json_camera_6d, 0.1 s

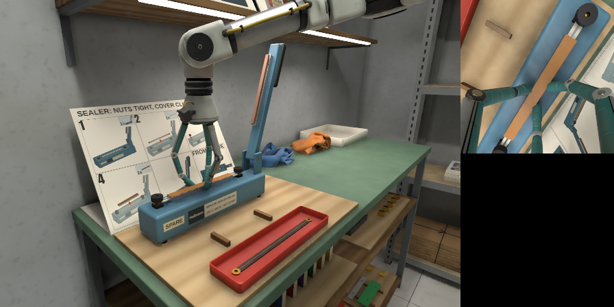R -66 69 655, 0 96 27, -72 -19 67, 27, tips 0 -15 201, 19 11 199, -19 11 199. Camera 342, 0 -96 -28
{"arm": {"position": [-0.066, 0.069, 0.655], "rotation": [-0.696, 0.197, -0.690, -0.718, -0.186, 0.671], "gripper": 0.027, "thumb": [0.000, -0.015, 0.201], "index": [0.019, 0.011, 0.199], "middle": [-0.019, 0.011, 0.199]}}

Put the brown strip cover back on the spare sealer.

{"arm": {"position": [-0.067, 0.069, 0.655], "rotation": [-0.696, 0.197, -0.691, -0.718, -0.187, 0.670], "gripper": 0.013, "thumb": [0.000, -0.013, 0.200], "index": [0.019, 0.011, 0.200], "middle": [-0.018, 0.011, 0.199]}}
